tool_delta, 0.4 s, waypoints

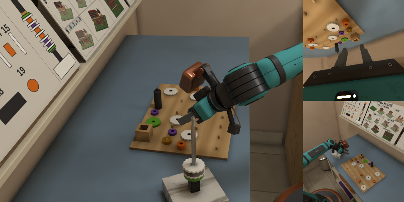R 60 599 887, -58 67 46, -62 -1 -78, 39. Camera 1564, -4 52 85, 100 7 0

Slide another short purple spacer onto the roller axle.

R491440626527523529500
